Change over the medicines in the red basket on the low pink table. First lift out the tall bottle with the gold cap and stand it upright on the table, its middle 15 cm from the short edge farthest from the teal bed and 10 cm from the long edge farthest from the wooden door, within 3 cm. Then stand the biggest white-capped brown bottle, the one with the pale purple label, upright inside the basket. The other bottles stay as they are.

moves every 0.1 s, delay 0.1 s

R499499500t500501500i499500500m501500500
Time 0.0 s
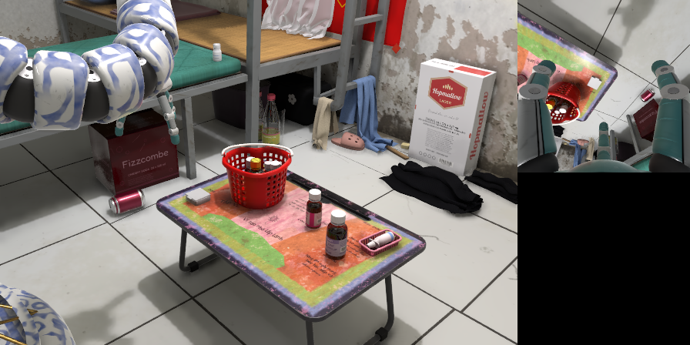C529 R437623527500600500435500576142t500418647i571541647m429541647e451561464

R502500500t500512500i490494500m510494500
R505500502
R511501503501499499500t500510499i491495499m509495499
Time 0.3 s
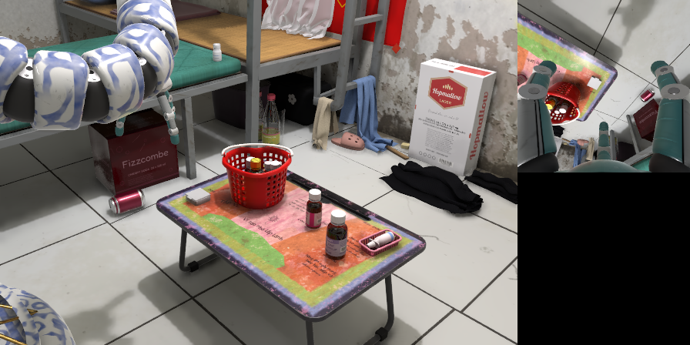C529 R438623527500600500435500576133t500425647i565537647m435537647e452561464

R515502505t500507499i491495499m509495499
R520502506501499498500t500506500i490495500m510495500e502505501
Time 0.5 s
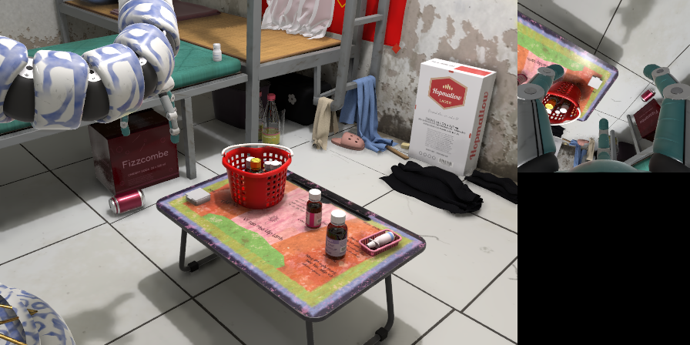C529 R441624528500600501434500575118t500432646i558533647m442533647e452561464

R524503507501499498500t500505500i490494500m510494500e503508502
R528504508t500506500i489494500m511494500
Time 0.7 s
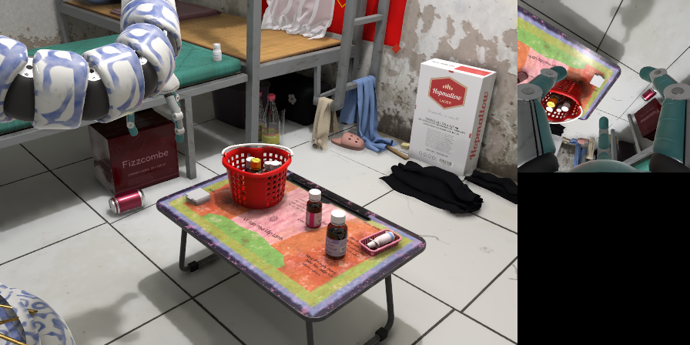C529 R443624528501600501434500575109t500435647i553531647m447531647e453562464

R531505509502499499500t500507500i490494500m510494500
R532505509502499498500t500508500i490494500m510494500
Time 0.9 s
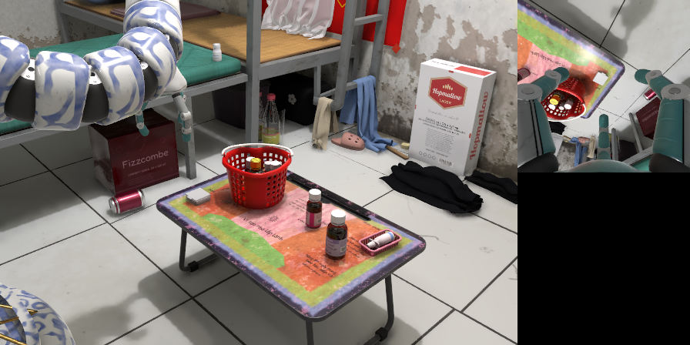C529 R448625530501600501434500575097t500439646i547527647m453527647e453563465

R533505509t500508500i490494500m510494500
R532505510502498498500t500509500i490494500m510494500e504506506
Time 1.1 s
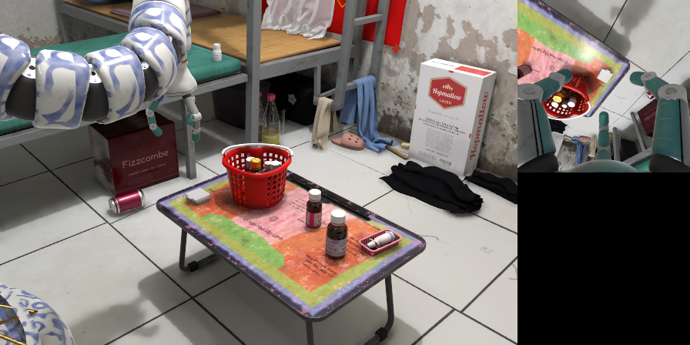C529 R455626532502600502433499574082t500445647i540523647m460523647e454563465

R533506510502498498500t500509500i490494500m510494500
R533507510t500511500i490494500m510494500
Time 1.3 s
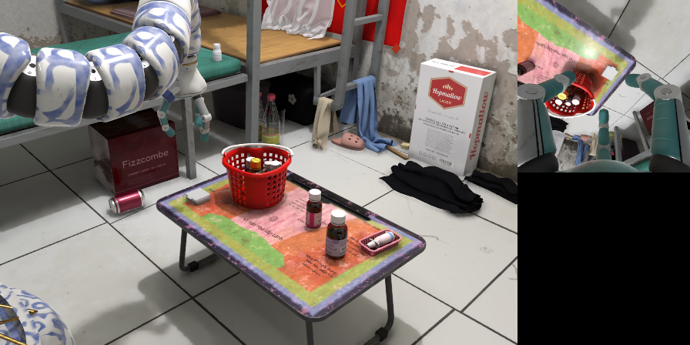C529 R460627533502600503432499574072t500449647i535520647m465520647e455564466

R532506511502499497500t500512500i496497500m504497500
R532507511502499497500t500512500i496497500m504497500
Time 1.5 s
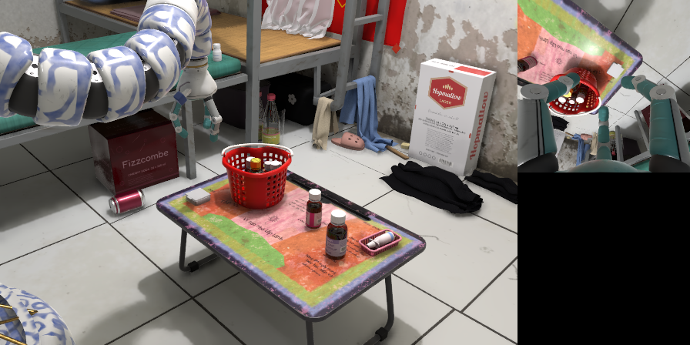C529 R465629535502600504432499573059t500456647i529517647m471517647e456564468

R532508510502499497500t500511500
R531508510502498497500t500506498i488493496m512493496
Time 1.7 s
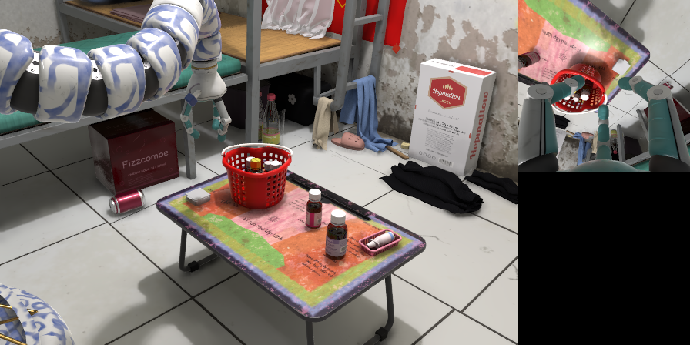C529 R472630537504600505431499572049t500465647i528515647m472515647e456565469

R532509510t500504500i499500500m501500500
R531510510503499498500t500508498i490495497m510495497
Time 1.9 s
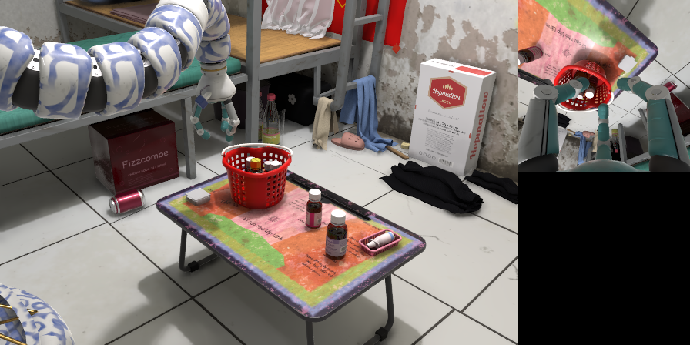C529 R478632538504600505430499572039t500468646i522512645m478512645e456565471

R531511510503499498500t500516495i484491492m516491492
R529513509t500499501i504502501m496502501
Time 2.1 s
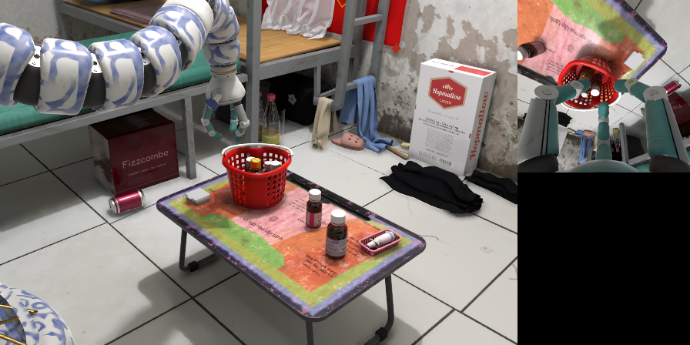C529 R483634540505600507430498572026t500476644i517510643m483510643e457565473

R526513509502499497500
R523514508502499497500
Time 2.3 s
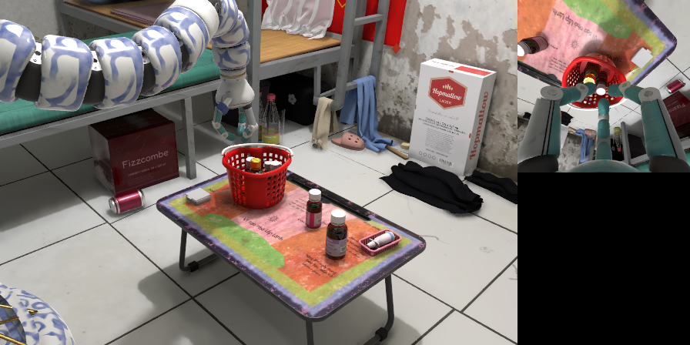C529 R487636541505600507430498571027t500475645i517510643m483510643e456566476

R519514506
R515515504501499498500
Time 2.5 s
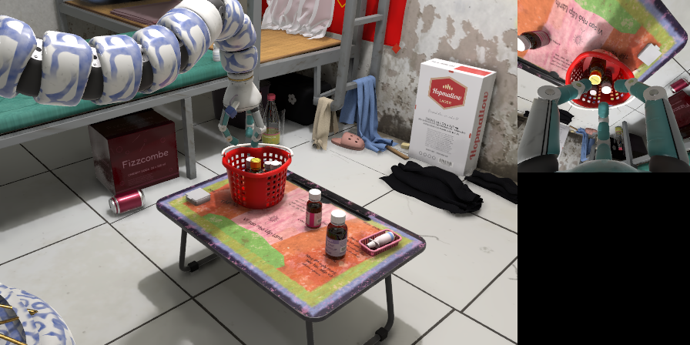C529 R491639542506599508429498571042t500470647i525514646m475514646e456567478

R511513504
R508511503
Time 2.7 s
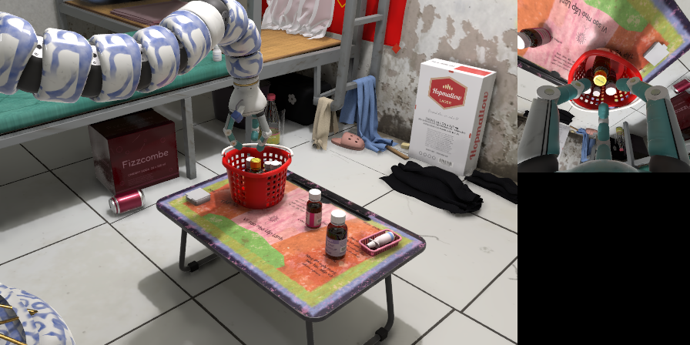C529 R494642543507599509429498570044t500470647i526515646m474515646e455567480

R504510501
R501507501
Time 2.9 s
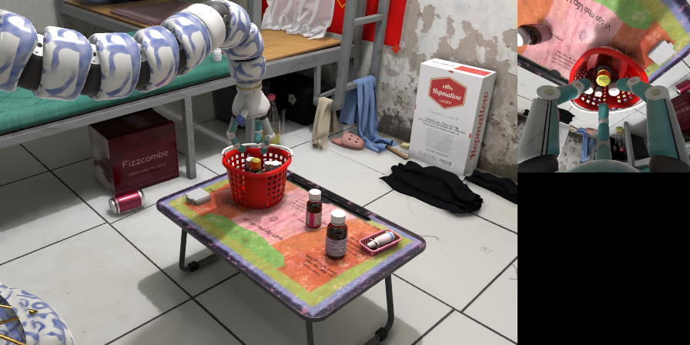C529 R495644543507599509429498570044t500470647i526515646m474515646e455568481

hold
hold
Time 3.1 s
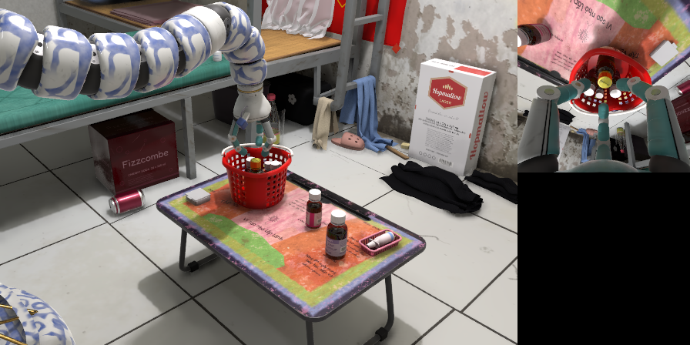C529 R495645544507599509429499570044t500470647i526515646m474515646e455569481

hold
R500499500
hold
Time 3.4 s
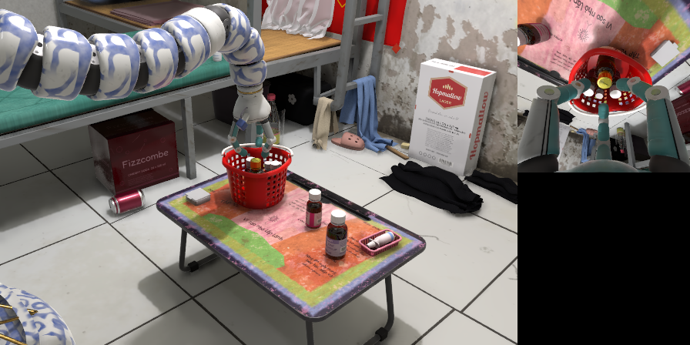C529 R495645544507599509429499570044t500470647i526515646m474515646e455569481

hold
R500498500
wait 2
R499499500
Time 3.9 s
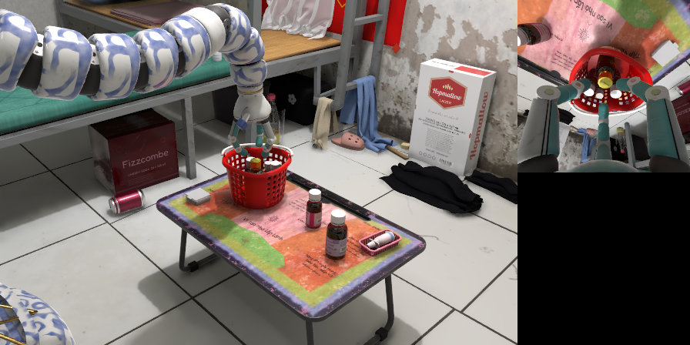C529 R495645544507599509429499570044t500470647i526515646m474515646e455569481

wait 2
R499509500
R499518501501500499500e494507505
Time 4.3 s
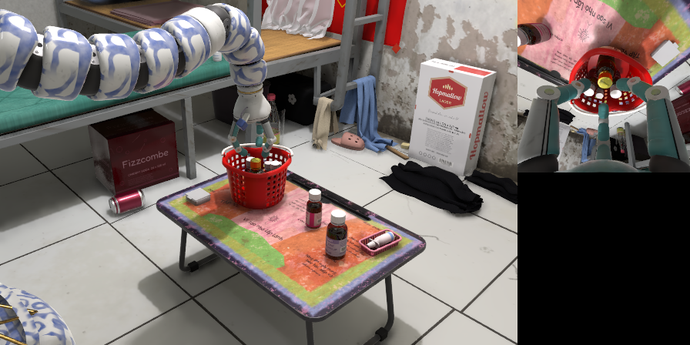C529 R495645544507599509429499570044t500470647i526515646m474515646e455569481

R499524501
R499523500
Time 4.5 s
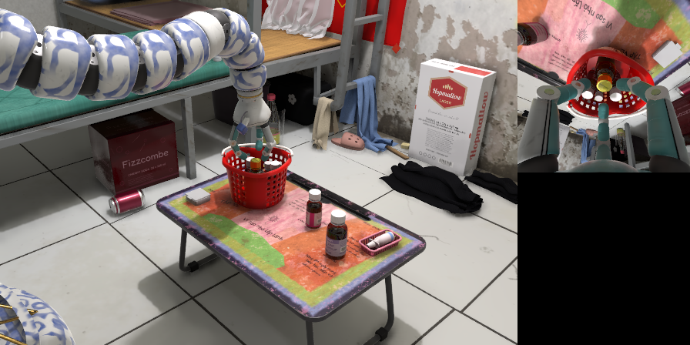C529 R495651544508599510429498570044t500470647i526515646m474515646e453570482

R499517498
hold
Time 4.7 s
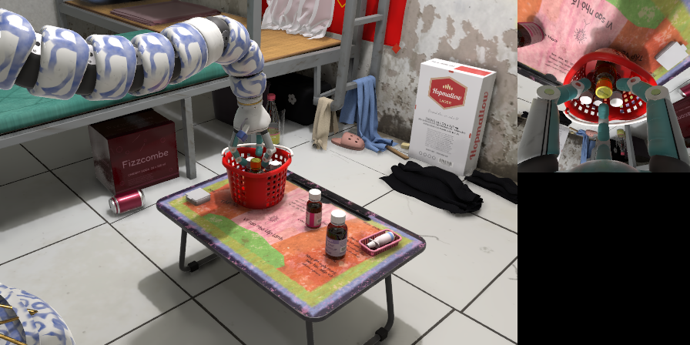C529 R495654544508599510429498570044t500470647i526515646m474515646e452572483

hold
hold
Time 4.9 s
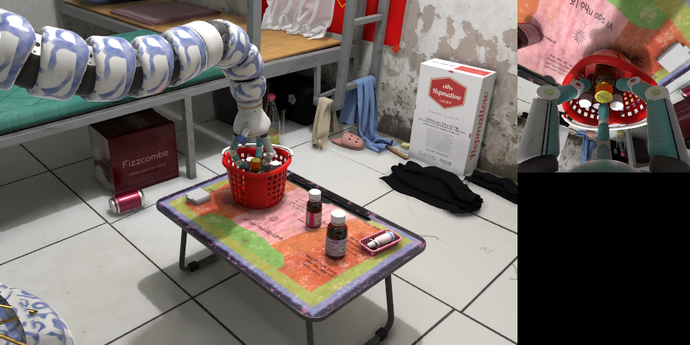C529 R495654544508599510429499570044t500470647i526515646m474515646e452572483

hold
Rt500512500i490495500m510495500
hold
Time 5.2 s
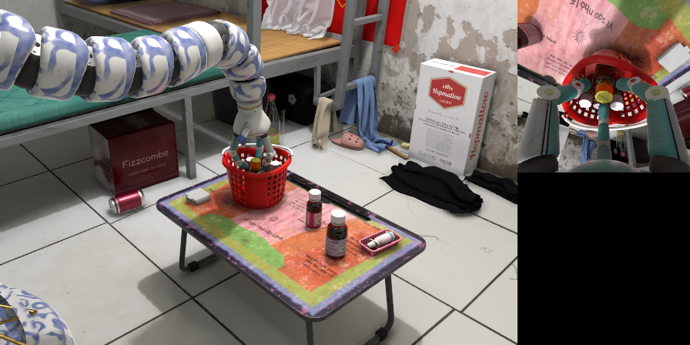C529 R495654544508599510429499570041t500472647i525514646m475514646e452572483

Rt500513500i490494500m510494500
Rt500503499i496498499m504498499
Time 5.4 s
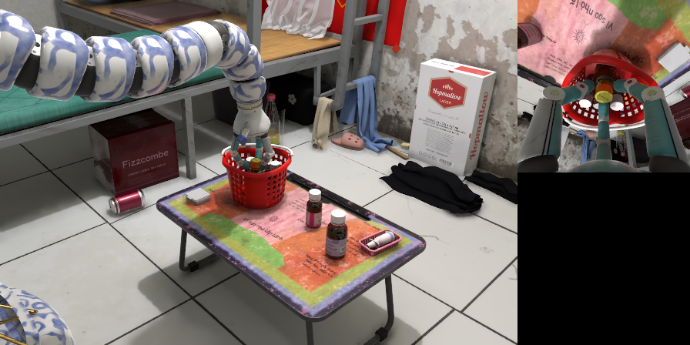C529 R495654544508599510429499570026t500480647i519511647m481511647e452572483

Rt500509495i489494494m511493494
Rt500515491i481489488m519489488
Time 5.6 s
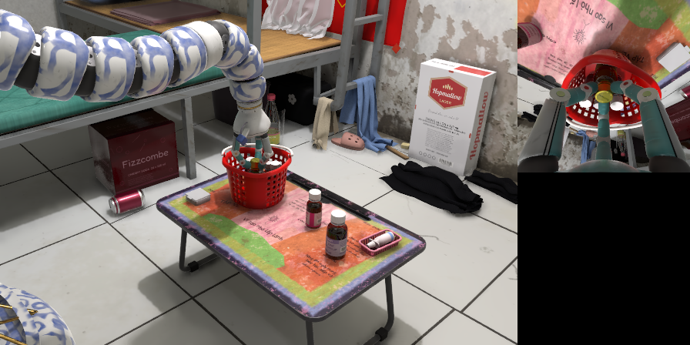C529 R495654544508599510429499570023t500481647i517510647m483510647e452572483

Rt500518490i478487486m522487486
Ri478487486m522488486
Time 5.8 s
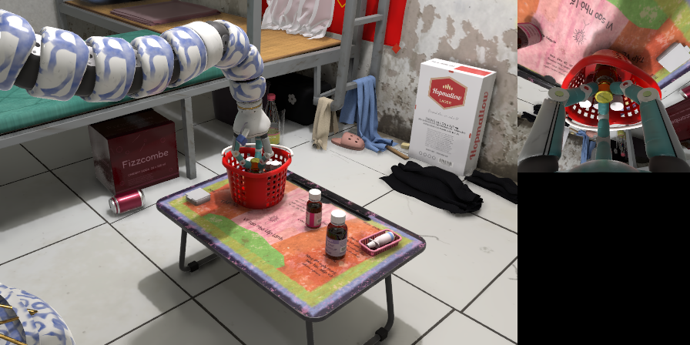C529 R495654544508599510429499570020t500483645i516510645m484509645e452573483

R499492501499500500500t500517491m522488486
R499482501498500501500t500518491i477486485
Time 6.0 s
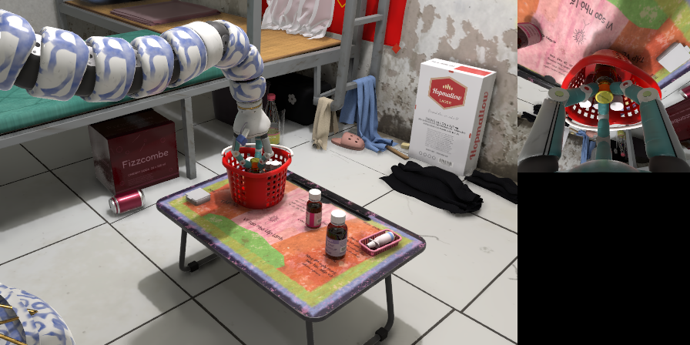C529 R495654544508599510429499570020t500483645i516510645m484509645e452572483

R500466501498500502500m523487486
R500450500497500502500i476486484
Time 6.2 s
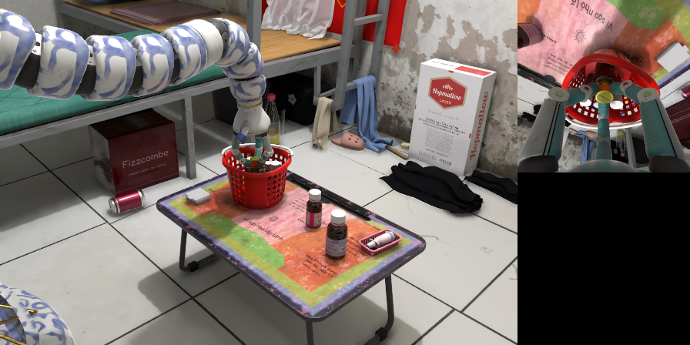C529 R495649544507599509429499570020t500483645i516510645m484509645e453570483

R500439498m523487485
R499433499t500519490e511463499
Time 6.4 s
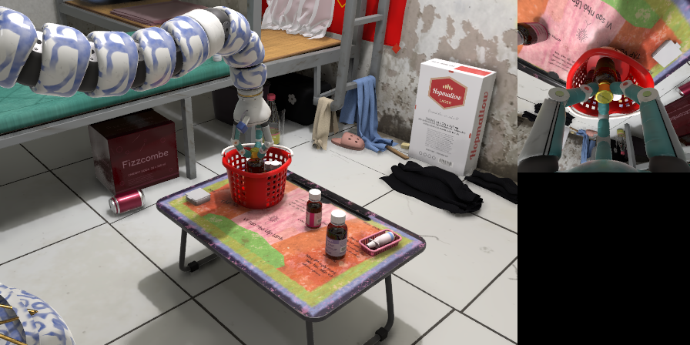C529 R495642544507599508429499570020t500483645i516509645m484509645e455565483

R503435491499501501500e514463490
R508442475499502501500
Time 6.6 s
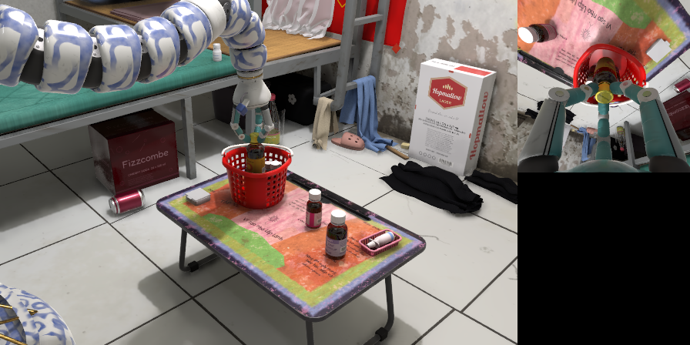C529 R495631544507599508429500570020t500483645i516509645m484509645e457559481

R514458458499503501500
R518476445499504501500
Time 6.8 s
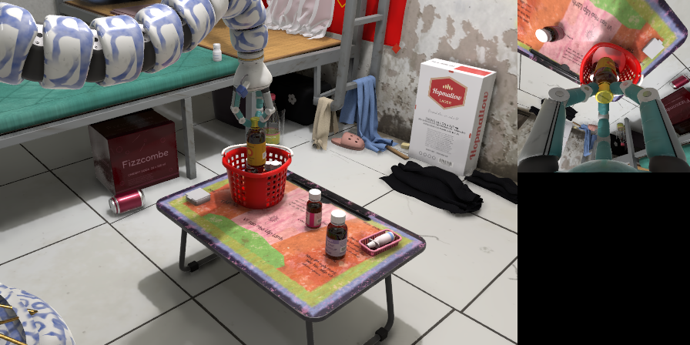C529 R497621540507599508430500571020t500483645i516509645m485509645e462554475

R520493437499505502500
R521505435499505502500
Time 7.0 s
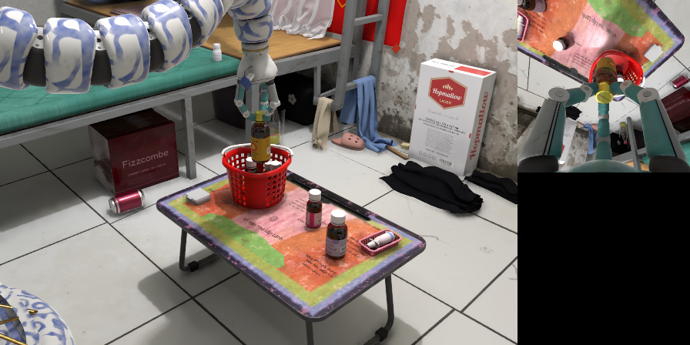C529 R500618530507599507431500573020t500483645i516509645m485509645e466553464

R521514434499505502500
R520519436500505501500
